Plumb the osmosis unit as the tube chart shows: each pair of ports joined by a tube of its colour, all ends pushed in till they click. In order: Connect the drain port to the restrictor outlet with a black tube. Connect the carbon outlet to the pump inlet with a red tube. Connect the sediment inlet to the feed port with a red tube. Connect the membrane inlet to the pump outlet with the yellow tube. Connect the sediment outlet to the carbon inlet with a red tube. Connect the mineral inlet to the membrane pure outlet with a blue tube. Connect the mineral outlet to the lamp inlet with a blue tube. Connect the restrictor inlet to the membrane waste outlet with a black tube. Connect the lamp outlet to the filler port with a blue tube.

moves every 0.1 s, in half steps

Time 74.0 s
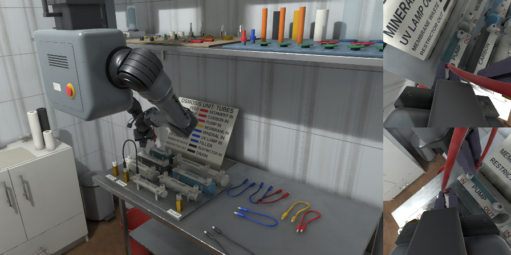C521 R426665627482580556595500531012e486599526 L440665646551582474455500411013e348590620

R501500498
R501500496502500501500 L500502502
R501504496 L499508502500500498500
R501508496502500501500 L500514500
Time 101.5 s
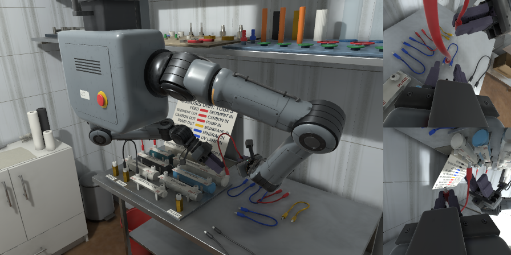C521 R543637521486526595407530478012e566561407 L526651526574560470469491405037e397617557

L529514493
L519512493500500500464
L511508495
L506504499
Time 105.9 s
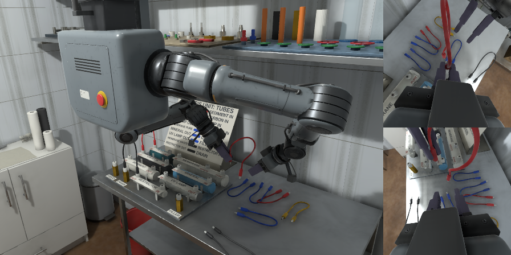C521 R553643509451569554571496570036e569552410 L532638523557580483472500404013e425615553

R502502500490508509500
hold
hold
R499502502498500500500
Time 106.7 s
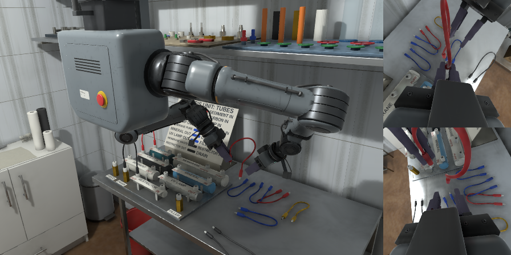C521 R550646514450574545572507569036e572554417 L532638523557580483472500404013e425615553

R472530544476498502500e521514583
R474530537480498503500e511520569
R474530529488498501500
R480526517494500500500
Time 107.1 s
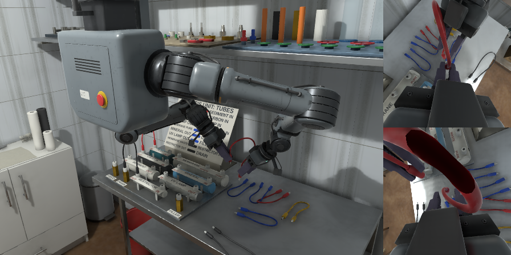C521 R545653522448578535571517569036e574558432 L532638523557580483472500404013e425615553

R486518510498500500464
R495510503500500500500
R497506503
hold
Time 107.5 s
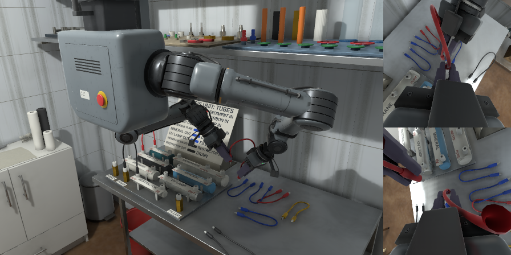C521 R543655523448578534571517568013e574560435 L532638523557580483472500404013e425615553

hold
hold
hold
hold
B499504500
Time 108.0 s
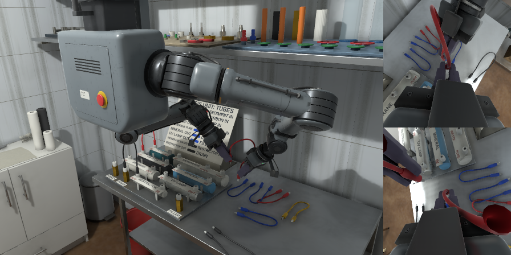C521 R543655523448578534571517568012e574560435 L532638523557580483472500404013e425615553

B496513500
B491527500
B486540499
B483549499
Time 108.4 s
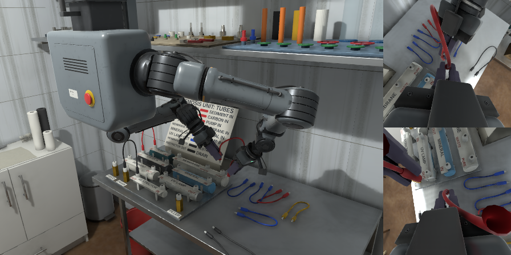C521 R531655528448578535571517568012e564560439 L519638529557580483472500404013e415615558

L496500501 B481554499
B481555500
B482553500
B485546499
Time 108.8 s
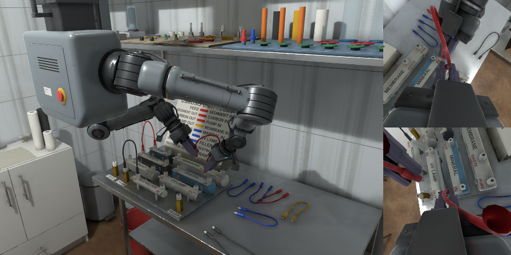C521 R507655538448578535571517568012e541560449 L495638539557580483471500404013e392615568

B488536499
B492524500
B496510500
hold
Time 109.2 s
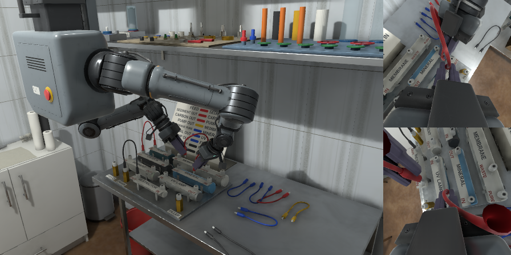C521 R498655542448578535571517568012e529560453 L487638542557580483471500404013e381615573

hold
hold
hold
hold
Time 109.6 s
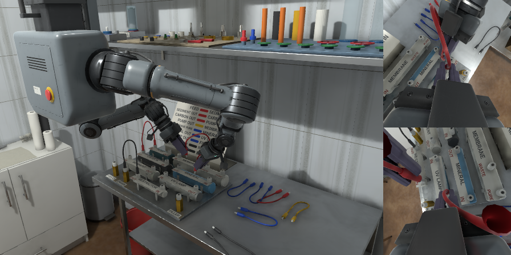C521 R499655541448578535571517568012e530560453 L488638542557580483471500404013e382615572

hold
R500500506499500496500 L500504506499502496500
R497502519498500490500 L496512516496506493500
R483504549495498481500 L479526540494520485500
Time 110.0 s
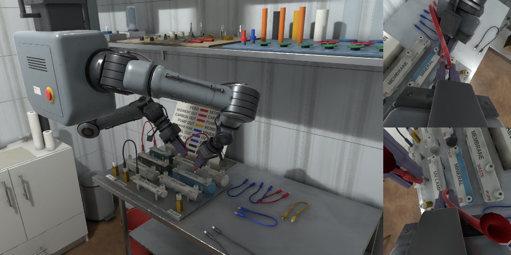C521 R499655544452581534572514568012e530560455 L487640544559578479467500406013e378615574

R466506579493494471500 L459538566492536477500
R443506609496492466500 L432548591496552474500
R427506621498490467500e481512639 L413552600500562475500
R418504617502490477500e469512633 L404548594503562481500
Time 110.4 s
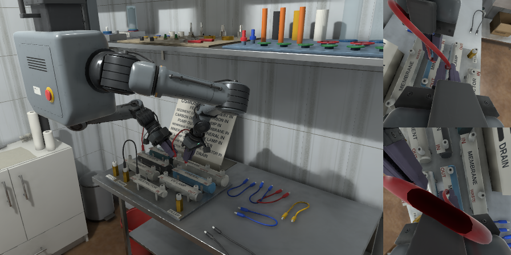C521 R485657568470591529569499573012e528563479 L471651563559567454433507426013e359612589

R413500606507492486500e460516615 L398538581505554486500
R403500584507494494500e459518591 L392524562505538495500
R395500565506496500500e457522575 L388512546504520501500
R389500558506498507500e456526562 L384506539504508507500
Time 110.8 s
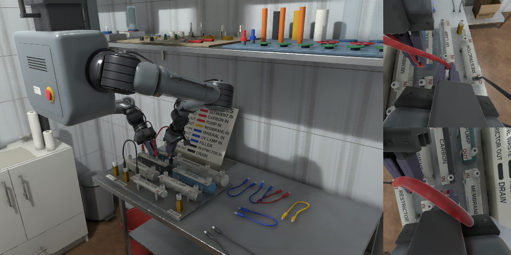C521 R463657586472590532566494575012e519567501 L447655576548567443418512444013e345604599

R390500556507500511500e452530557 L386504539505502511500e413450530
R390498556507500513500e449528554 L386504539507502513500
R388498557508500515500e445528551 L384504539507500513500
R384498558508500515500e439528552 L380508538505500513500
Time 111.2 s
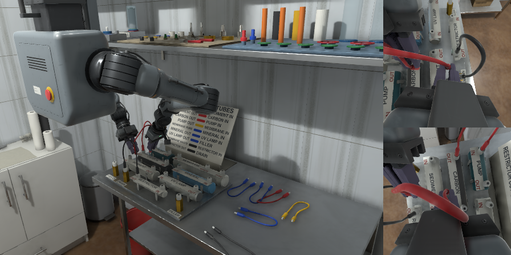C521 R439657598463585537566497575012e507573513 L422656585541574447417507445013e326592603

R383498558507502513500 L378512541505500513500
R390498556507502513500 L384516541507500513500
R402504547507500511500 L398520536507500513500
R433512531504500509500 L431526521504502509500
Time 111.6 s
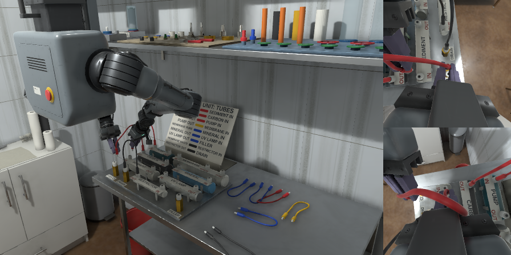C521 R415657609456580541567498575012e492579523 L398660593534580450417501445013e310579604

R465518517 L464528511
R491522506500500502500 L488526503500500502500
R499522502 L496522501
R500516500 L500516500
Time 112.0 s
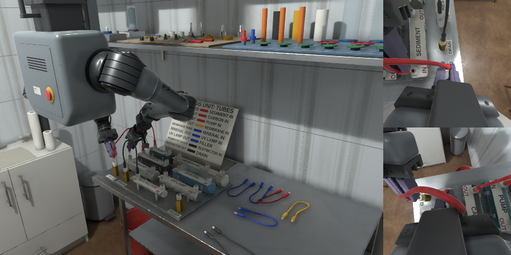C521 R413662611455579541567499574012e486582525 L395665594533580450416500445013e310579603

R502508500 L500508500
hold
L500502500
hold
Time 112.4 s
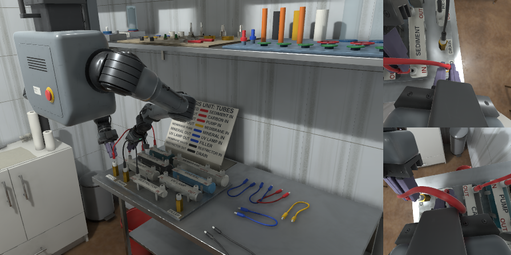C521 R413662611455579541567499574012e486583525 L395666594533580450416500445013e310580603

hold
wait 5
R500500500500500502500 L500500500502500500500
L500502502
R500504500 L500506502500500502500
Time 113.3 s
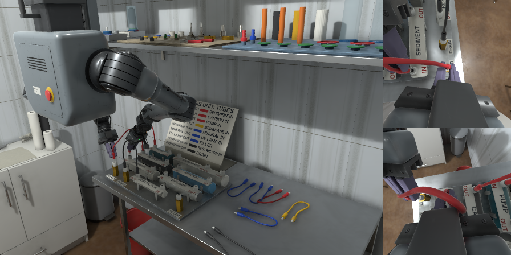C521 R413662611454579541567499575012e486583524 L395666594533581451416501445013e310580603

R500508500500500502500 L500514500
R500512498 L498522500
R500516498 L498526499
R500518500e493500504 L499528496
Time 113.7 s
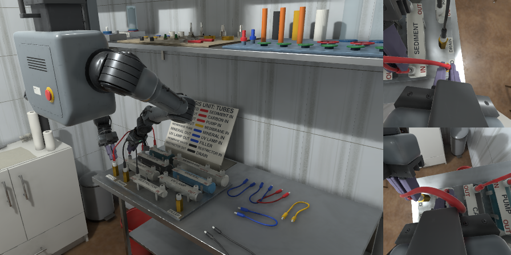C521 R413665611454578542567500575012e485584524 L395669594533581450416500445013e311582603

R502516500 L497532495502500501500
R503518497 L496532491
R505520495 L494530491505498505500
L494526491
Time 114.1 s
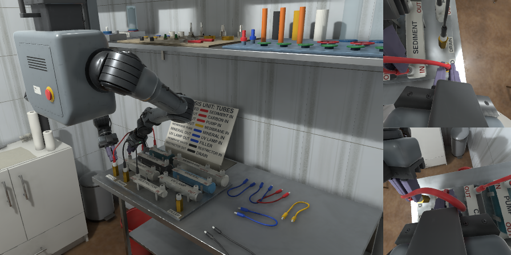C521 R412666611453577542566500575012e485584524 L395671594533580450416501445013e311582602

hold
hold
R505510497 L496520493
R505504497 L497512495503500503500
R505494497 L500506498
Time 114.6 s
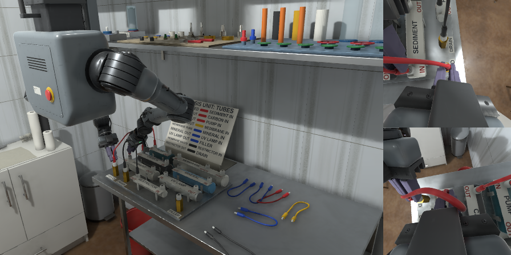C521 R412666611453578542567500575012e485584524 L395671594533581451416500445013e311582602

R505482497 L500502500
R502478500 L500500500
R502484500
hold
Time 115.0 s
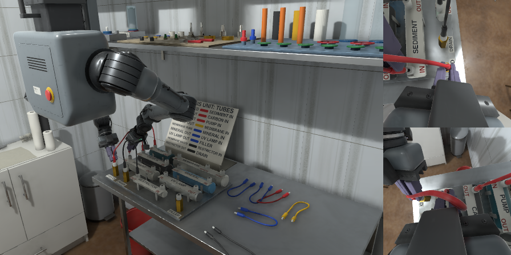C521 R413662611454578542567500574012e487583524 L395671594532581451416500445013e311582602

R500498500
hold
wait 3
R500504502
R500510502
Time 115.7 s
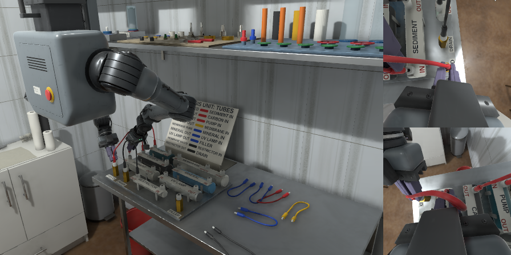C521 R413663611454578542567500575012e486583524 L395671594532581451416500445013e312582602

R498514500
R500516500
R500518500
R500516500
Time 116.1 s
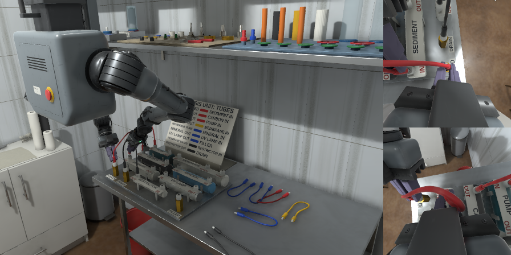C521 R413665611453578542567500575012e485584524 L395671594532581451416500445013e311582602

R502520500
hold
hold
R505512497
R505506497
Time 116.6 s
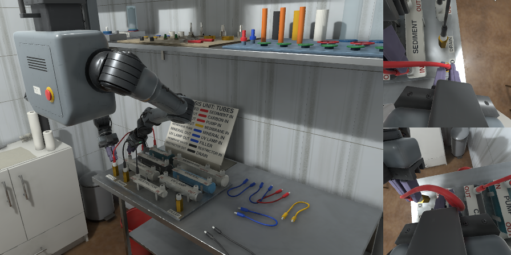C521 R412666611453577542566500575012e485585524 L395671594532581451416500445013e311582602

R505494497497500497500
R504484499
R500478502
R500484500
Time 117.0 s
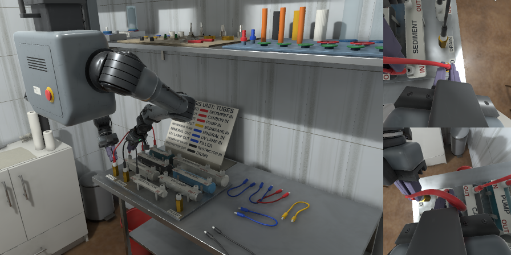C521 R413663611454579541566500575012e486583525 L395671594532581451416500445013e311582602

hold
hold
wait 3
R500504500
R500508500
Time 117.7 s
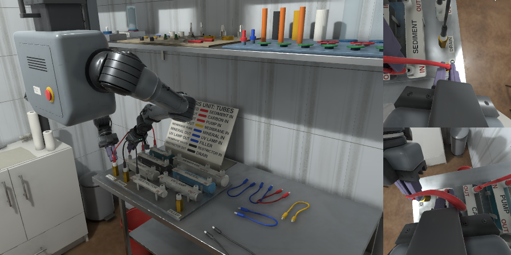C521 R413663611454579541566500575012e486583524 L395671594532581451416500445013e312582602

R500514500
R500516500
R500518500
R502518500
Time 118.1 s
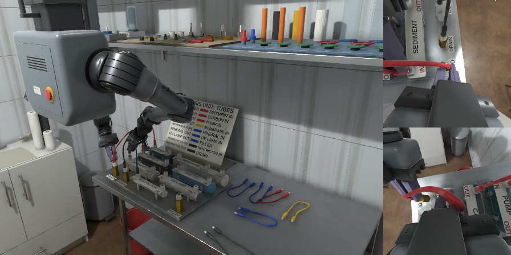C521 R412665611453578542566500575012e485584524 L395671594532581451416500445013e311582602

R501520498
hold
R501514498
R503514497
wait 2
R503510497
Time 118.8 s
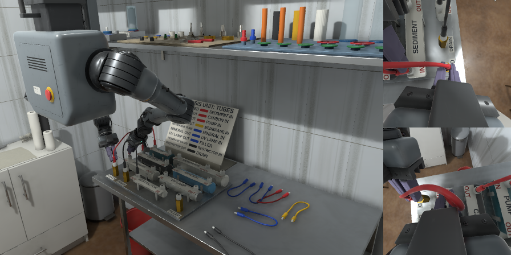C521 R412666611453578542566500575012e485585524 L395671594532581451416500445013e312582602

R503504497
R503494497
R503482497e508484508
R500478502
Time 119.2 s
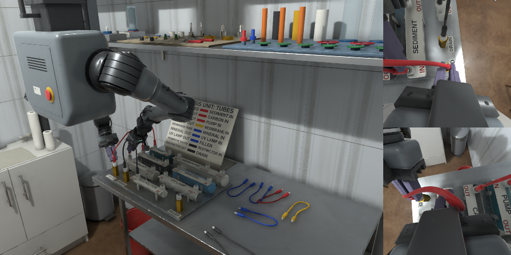C521 R413663611454579541566500575012e485583525 L395671594532581451416500445013e311582602

R500486500
R500494500
hold
hold
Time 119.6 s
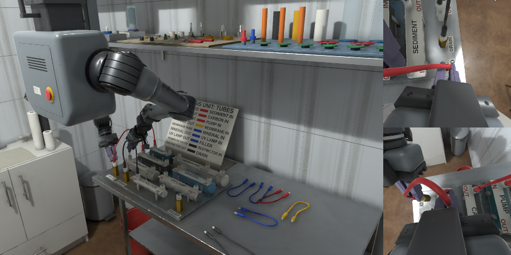C521 R413662611454579541566500575012e486582525 L395671594532581451416500445013e312582602

hold
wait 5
R500500498
R500502498
R500506498
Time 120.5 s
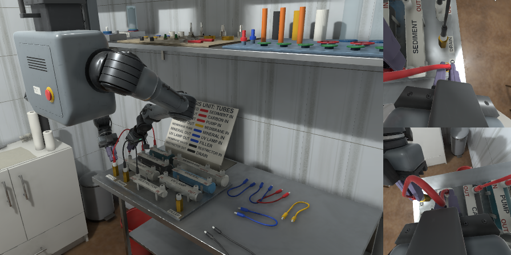C521 R413663611454579541566500575012e486582525 L395671594532581451416500445013e311582602

R500508500502500500500
R500512500
R500518500
R500518500
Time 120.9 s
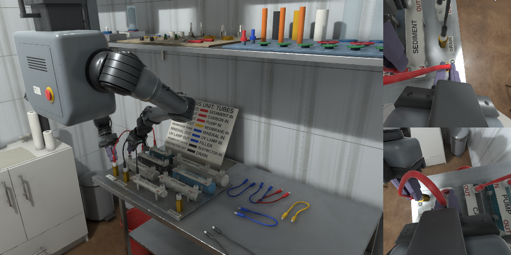C521 R413665611454578542566499575012e485584524 L395671594532581451416500445013e311582602

R500516500
R502516500
R501516498
hold
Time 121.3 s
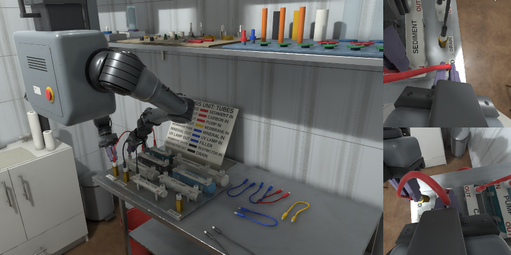C521 R412666611453577542566499575012e485584524 L395671594532581451416500445013e311582602

R503516497
hold
hold
R500500500500500500500
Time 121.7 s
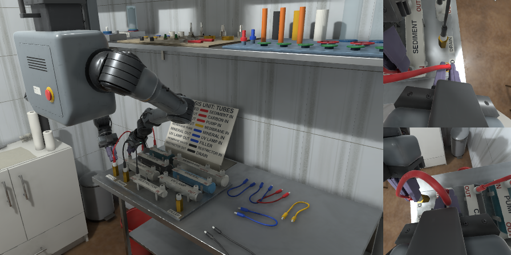C521 R412666611453577542566499575012e485585524 L395671594532581451416500445013e311582602

hold
hold
hold
R500500500500500500510
R500500500500500500507
